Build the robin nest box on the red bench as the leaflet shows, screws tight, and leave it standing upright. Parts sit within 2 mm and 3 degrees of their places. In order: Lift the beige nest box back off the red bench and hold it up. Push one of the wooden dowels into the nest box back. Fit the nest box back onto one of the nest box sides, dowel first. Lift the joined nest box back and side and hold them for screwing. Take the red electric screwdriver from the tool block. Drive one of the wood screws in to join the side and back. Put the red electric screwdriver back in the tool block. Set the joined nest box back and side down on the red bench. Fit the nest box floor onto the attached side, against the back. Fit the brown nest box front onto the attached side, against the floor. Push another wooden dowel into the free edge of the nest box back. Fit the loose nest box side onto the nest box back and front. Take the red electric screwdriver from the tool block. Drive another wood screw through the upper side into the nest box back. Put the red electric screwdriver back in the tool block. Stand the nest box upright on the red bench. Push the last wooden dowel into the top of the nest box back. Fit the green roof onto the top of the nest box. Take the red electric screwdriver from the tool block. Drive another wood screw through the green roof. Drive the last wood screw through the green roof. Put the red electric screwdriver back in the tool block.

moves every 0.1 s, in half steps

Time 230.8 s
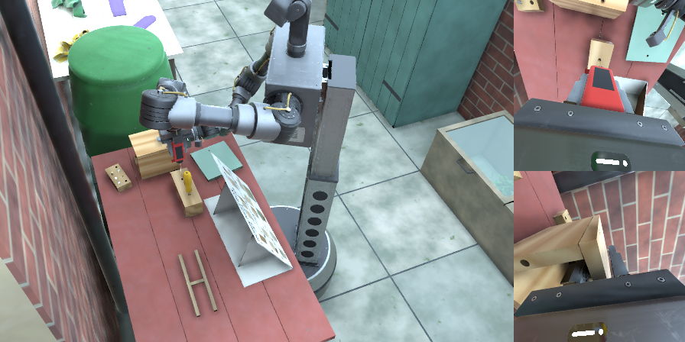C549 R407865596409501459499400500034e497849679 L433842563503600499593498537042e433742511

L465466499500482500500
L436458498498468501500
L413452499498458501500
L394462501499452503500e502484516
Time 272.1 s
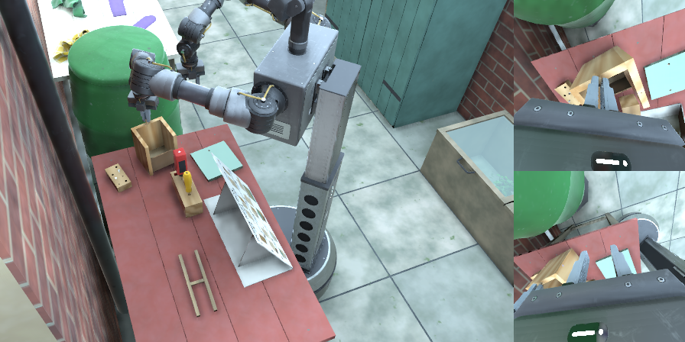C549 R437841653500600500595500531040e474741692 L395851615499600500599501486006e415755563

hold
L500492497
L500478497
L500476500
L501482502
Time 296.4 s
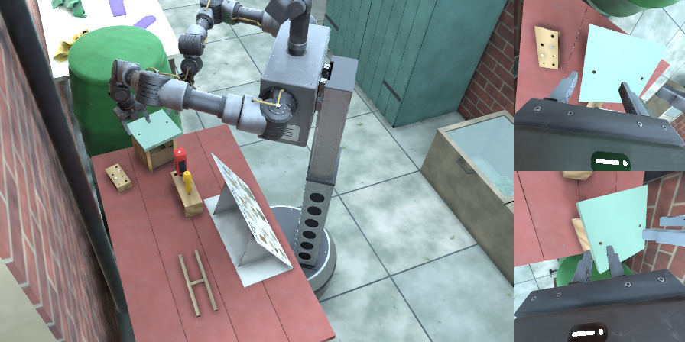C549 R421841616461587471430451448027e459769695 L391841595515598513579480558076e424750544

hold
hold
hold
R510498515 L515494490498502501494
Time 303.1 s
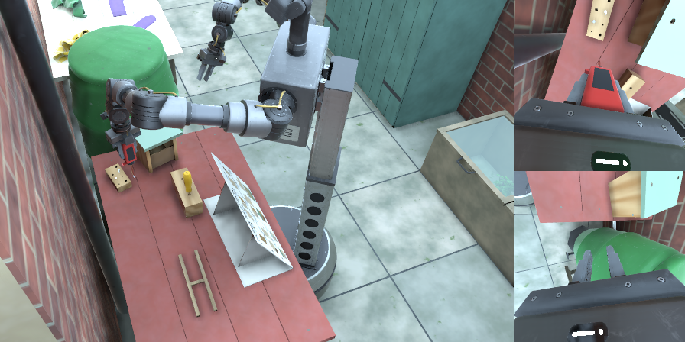C549 R448835662461588472430452448027e497766739 L386838556501600500577499564042e426744512

L398536556
L405534559
L422528549
L441522539
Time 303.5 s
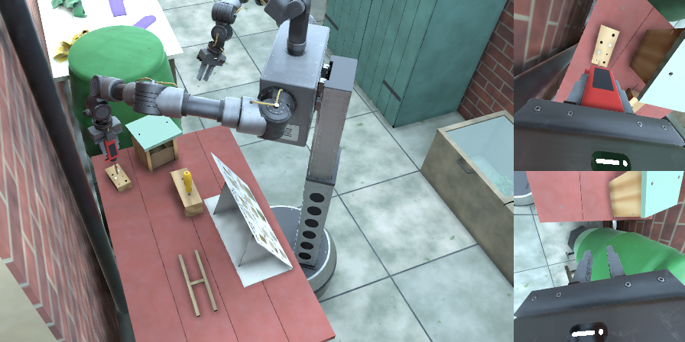C549 R447835663461588472430452448027e497766738 L368845566501600500577499564042e422755537

L467512523e504546571
hold
hold
hold
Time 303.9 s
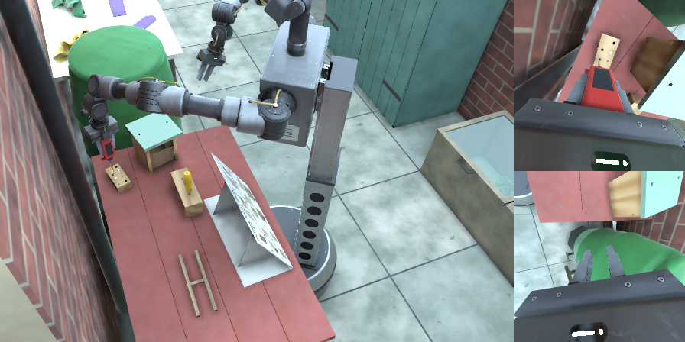C549 R448835663461588472430452448027e497766738 L365847568500600500577500564042e423761546

hold
hold
hold
hold
L503496501
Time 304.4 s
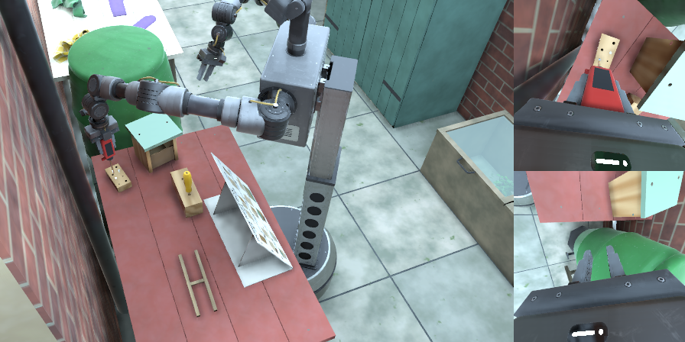C549 R448835663461588471430452448027e497766739 L365847568500600500577500564042e423761546

hold
hold
hold
L500502500
L500508500
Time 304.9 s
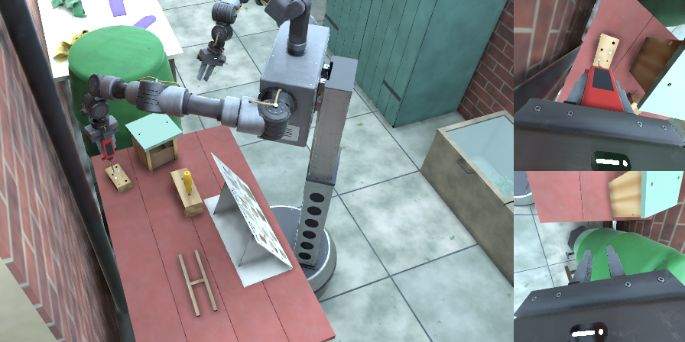C549 R448835663461588471430452448027e497766739 L365847568500600500577500564042e423761546

L502518499
L502522499
L501520497
L502512499
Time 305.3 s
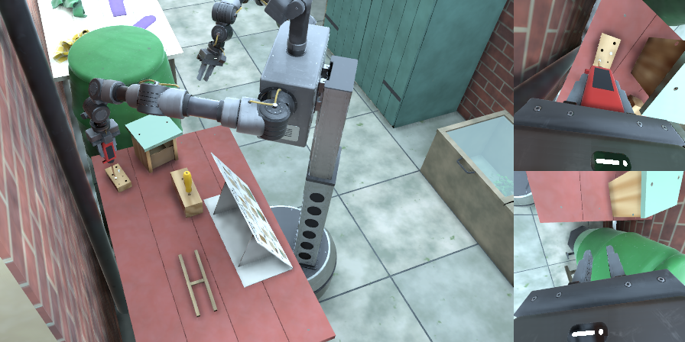C549 R448835663461588472430452448027e497766739 L365851568500600500577500564042e423764546

L502504499
hold
hold
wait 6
L500498500
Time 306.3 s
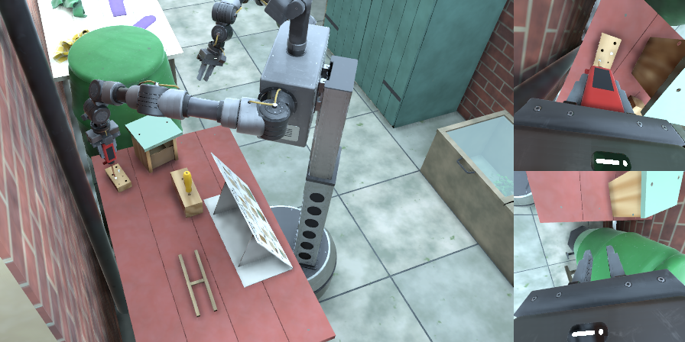C549 R448835663461588471430452448027e497766739 L365852568500600500577500564042e423764546

L500500500
L502504499501500497500
L502504499
L502504499500500500500
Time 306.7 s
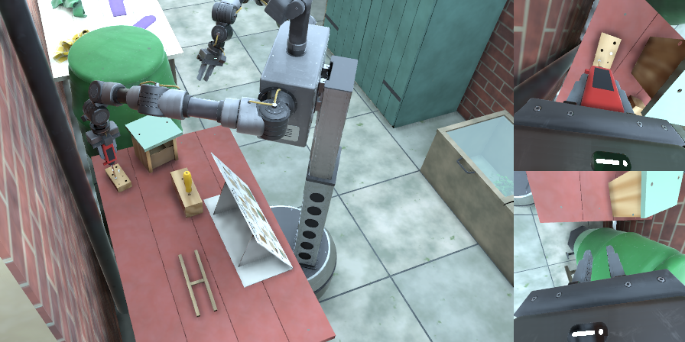C549 R448835663461588472430452448027e497766739 L365853568501600500577499564042e423765547

L502504499
hold
hold
hold
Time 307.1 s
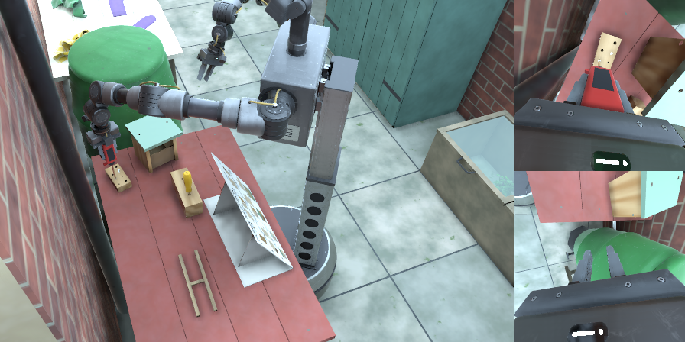C549 R448835663461587472430452448027e497766739 L366853567500600500577500564042e423765546

hold
hold
hold
hold
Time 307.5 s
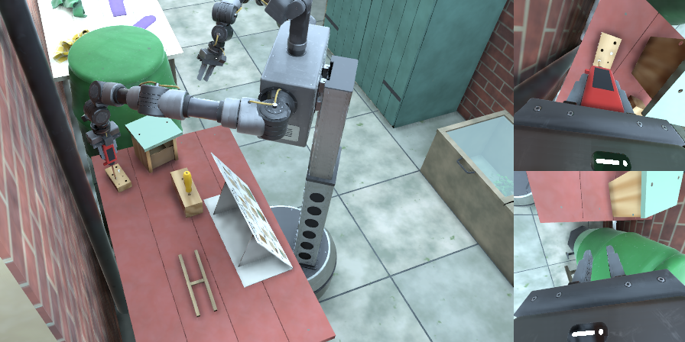C549 R448835663461587471430452448027e497766739 L366853567500600500577500564042e423765546

L500504500
hold
R500500500
hold
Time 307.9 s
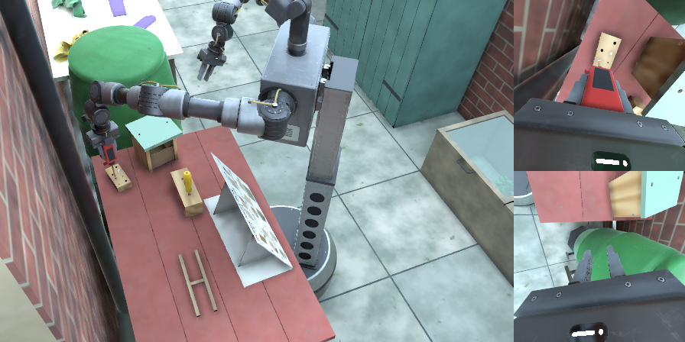C549 R448835663461587471430452448027e497766739 L366853568500600500577500564042e423765547

hold
hold
hold
hold
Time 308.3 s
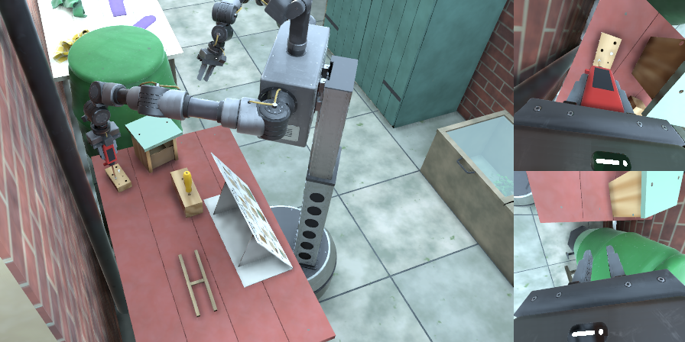C549 R448835663461587471430452448027e497766739 L366853568500600500577500564042e423766547

L499490498
L499480498
L500464500
L501454502
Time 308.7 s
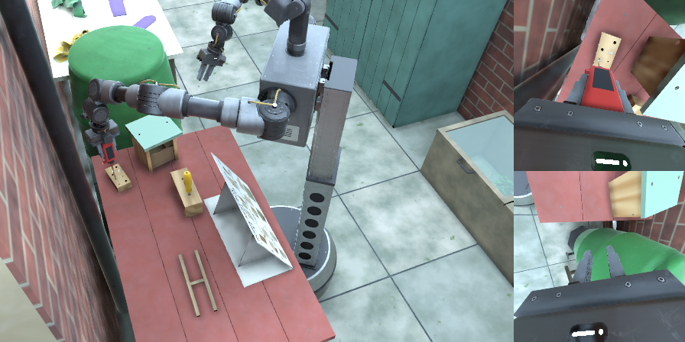C549 R447835663461588472430452448027e497766739 L365849567500600500577500564042e423763546

L501446502
L502450499
L500460500
L502474499
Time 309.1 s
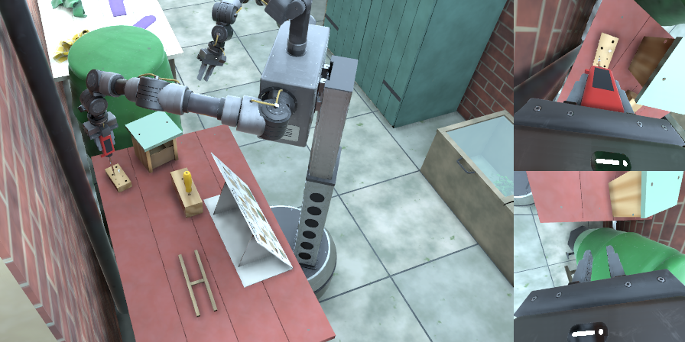C549 R448835663461587471430452448027e497766739 L365841567500600500577500564042e423757545

L502484499
hold
hold
hold
L506480506500512500500
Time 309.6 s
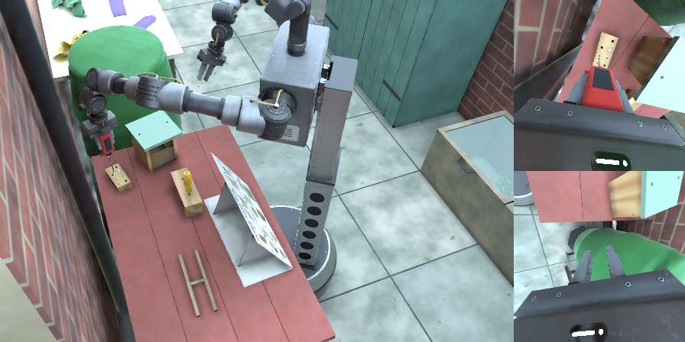C549 R448835663461588471430452448027e497766739 L365840567500600500577500564042e423756545

L512458514500528500500
L521424522500548500500
L531402528500562500500
L534386534500572500500
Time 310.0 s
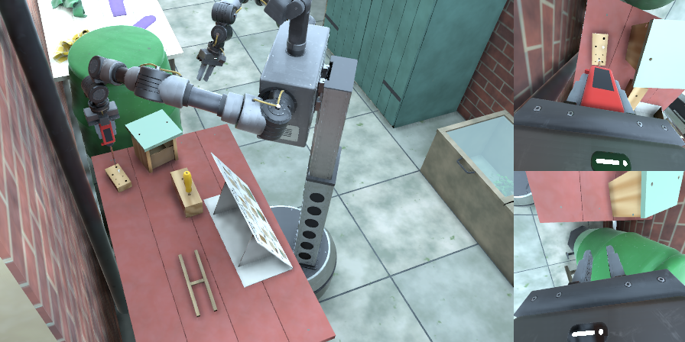C549 R447835663461588471430452448027e497766739 L369827571500600500592500538042e425744544

L538386536500576500500
L545400544500566500500
L552420554500552500500
L563448568499532498500
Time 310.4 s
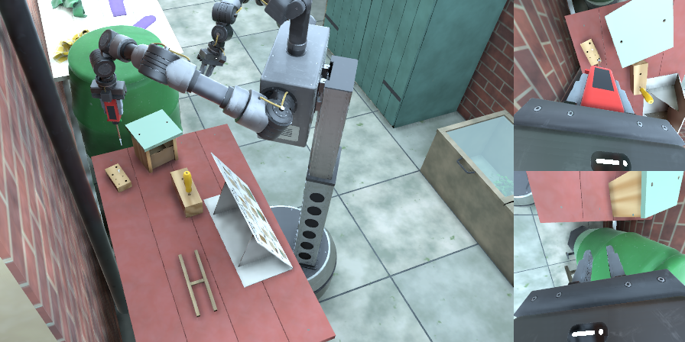C549 R448835663461588471430452448027e497766739 L378807580499600500600501493042e431727545

L567472577499516498500
L560490568
L542494548
L521498522
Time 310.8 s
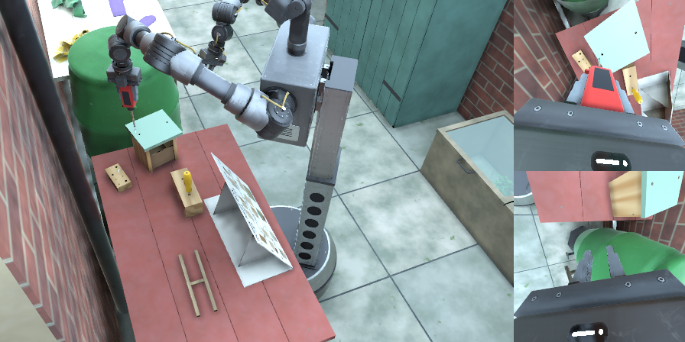C549 R448835663461587471430452448027e497766739 L389804593500600499599500486042e435722550

L508498507
hold
hold
hold
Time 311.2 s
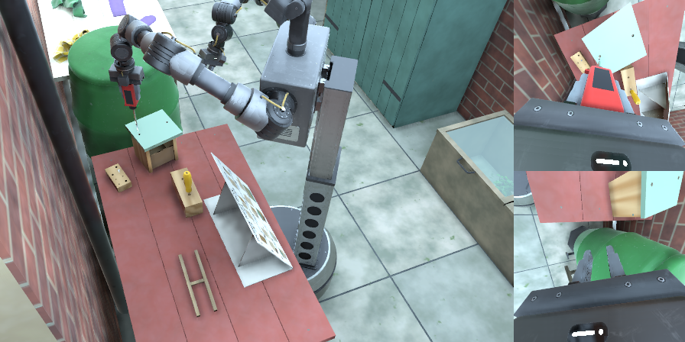C549 R448835663461588472430452448027e497766739 L390804594500600499599500486042e435722550

L503512501
L504524503
L503520501
hold
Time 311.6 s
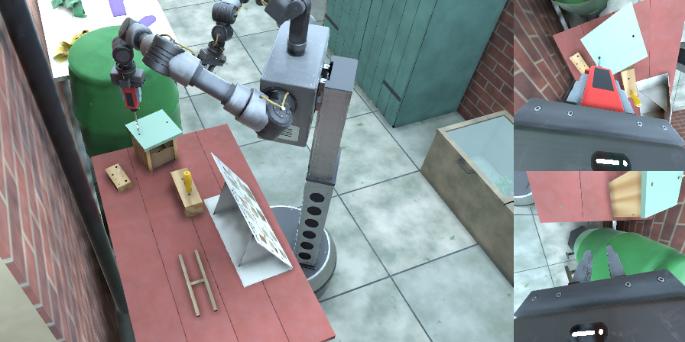C549 R448835663461588471430452448027e497766739 L390807595500600499599500486042e434724550

L502498499
L503498501501500502500
hold
hold
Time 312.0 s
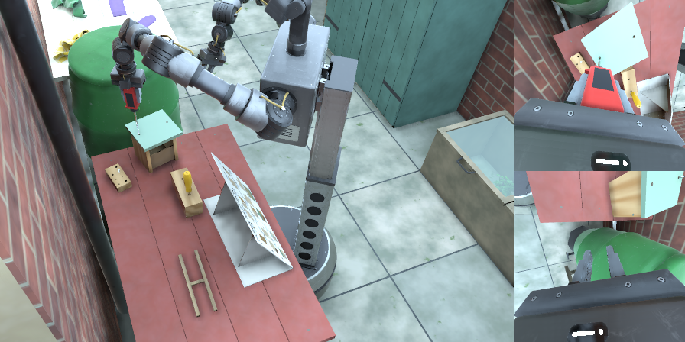C549 R448835663461587471430452448027e497766739 L390808595499600500599501486042e433724549

hold
hold
L502498499
hold
L501500497499500498500
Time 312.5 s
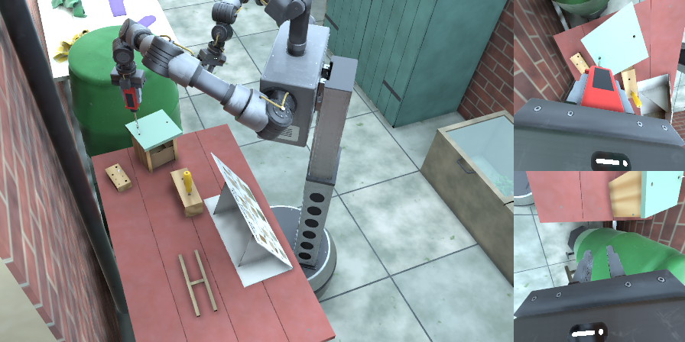C549 R448835663461588471430452448027e497766739 L390808595499600500599501486042e433724549

L501502497
L502506499
L500506500
L500506500
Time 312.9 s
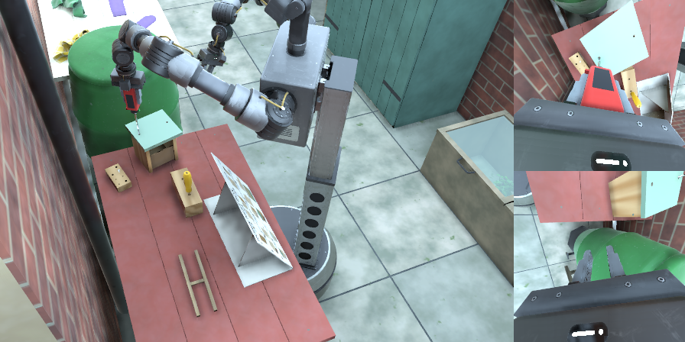C549 R448835663461588471430452448027e497766739 L390809594500600499599500486042e433725549

L500504500
L502502499
hold
hold
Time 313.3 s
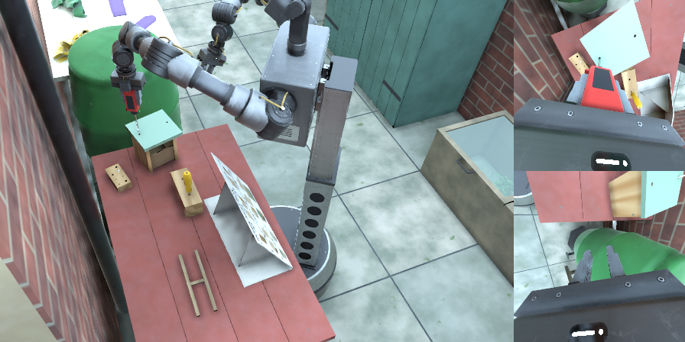C549 R448835663461588471430452448027e497766739 L390810594500600499599500486042e433726549

hold
L503506501
L504514503503500501500
L504516503
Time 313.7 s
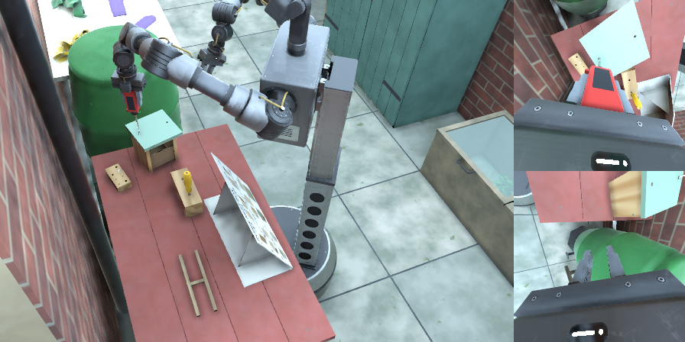C549 R448835663461587471430452448027e497766739 L391812595500600500599500486042e432727549

L500510500
hold
hold
L500508500
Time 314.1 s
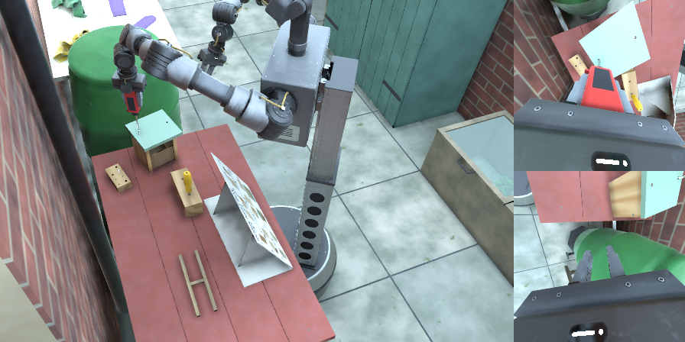C549 R448835663461587472430452448027e497766739 L391812595500600501599501486042e432727548

hold
L500510500
hold
hold
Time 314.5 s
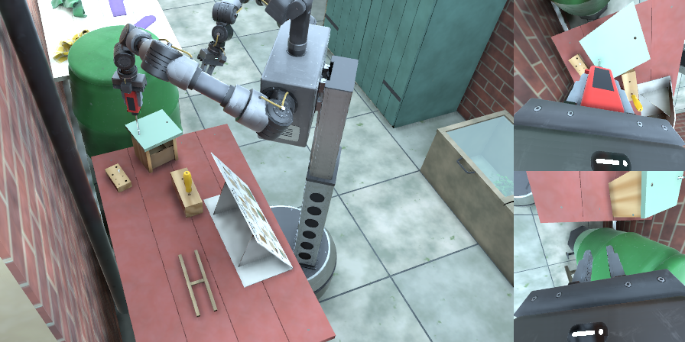C549 R448835663461587472430452448027e497766739 L391812595499600501599501486042e432727548

L502512499
hold
hold
hold
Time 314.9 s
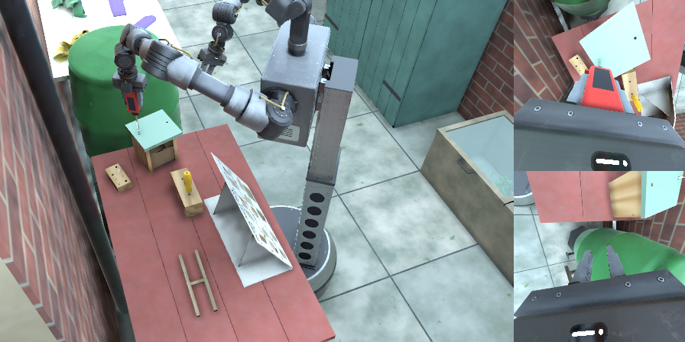C549 R448835663461587471430452448027e497766739 L391812595499600501599501486042e432727548

hold
L499508498
L499506498
L499504498498502496500
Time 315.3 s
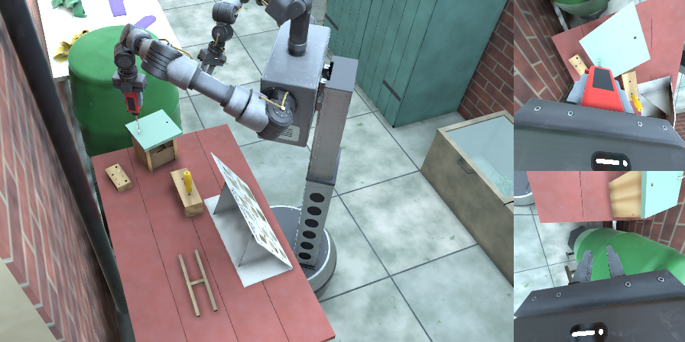C549 R448835663461587471430452448027e497766739 L391812595499600501599501486042e432727548

hold
L499506498
hold
hold
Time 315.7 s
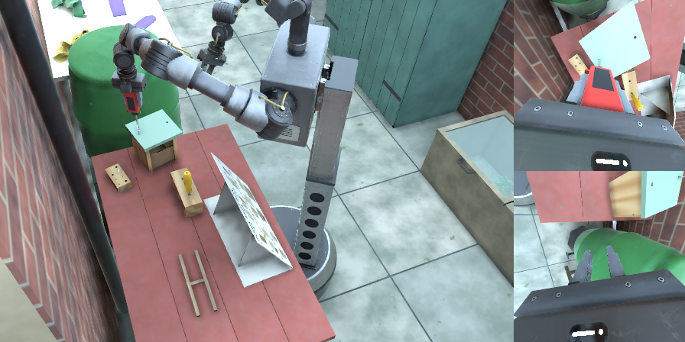C549 R448835663461587471430452448027e497766739 L391812595500600500599500486042e432727549

hold
L498506496
hold
L498506496497500499500
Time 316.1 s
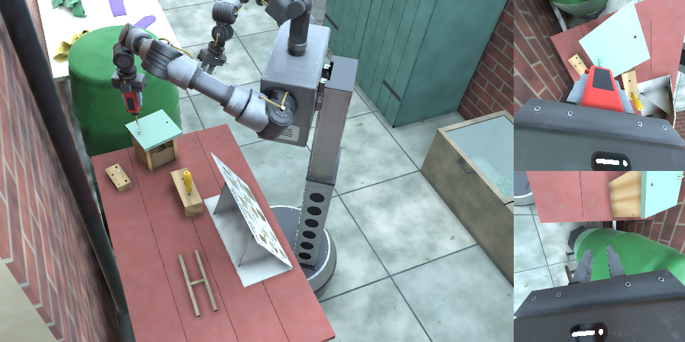C549 R448835663461587471430452448027e497766739 L391812595500600500599500486042e432727549

L498506496
L498506496
L498504496
L498500496
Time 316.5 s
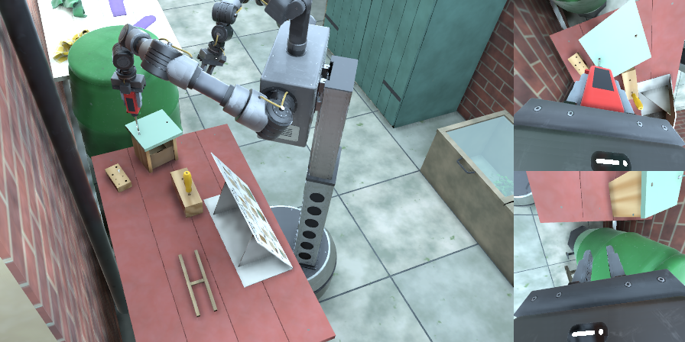C549 R448835663461588471430452448027e497766739 L390813594501600499599499486042e432728550

hold
L498504496
L499508498
hold
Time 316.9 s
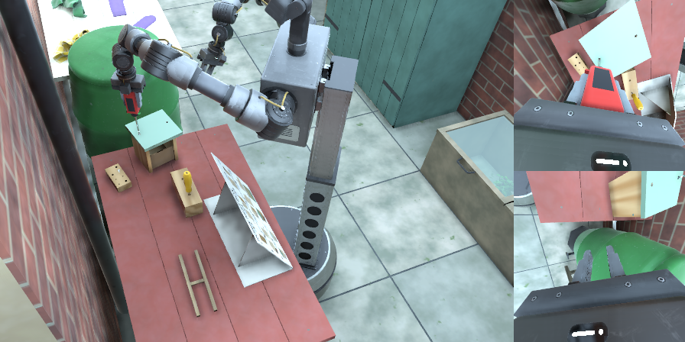C549 R448835663461587471430452448027e497766739 L390813594501600500599499486042e432728549

hold
L500510500
hold
L500510500
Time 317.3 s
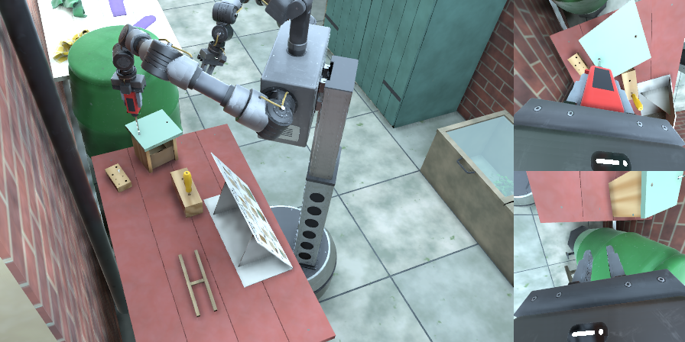C549 R448835663461587471430451448027e497766739 L390813595501600500599499486042e432728549

L501512502
hold
hold
hold
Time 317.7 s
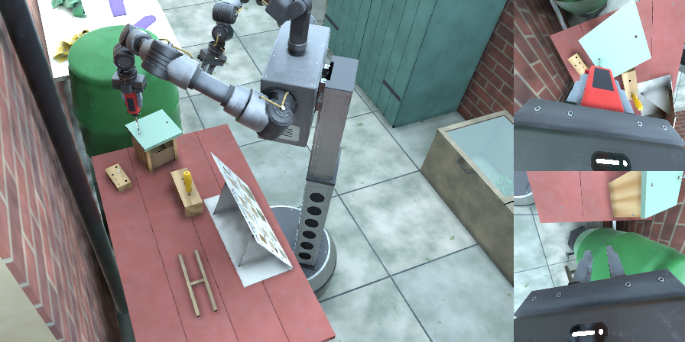C549 R448835663461587471430451448027e497766739 L391813595500600499599500486042e432728550

L500512500
L500516500
L500522500
L500526500
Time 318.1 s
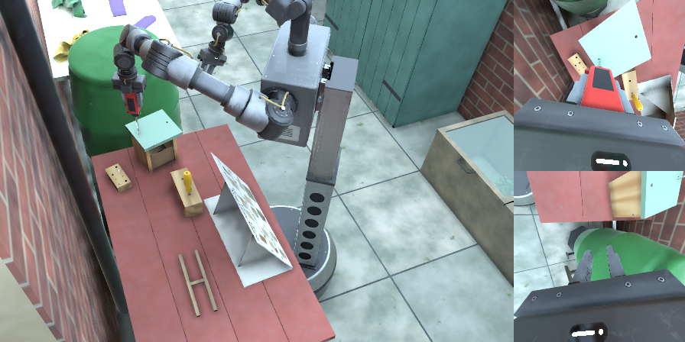C549 R448835663461587471430451448027e497766739 L391814595500600499599500486042e432728550

L500530500
L499532498
L497532499
L497534499
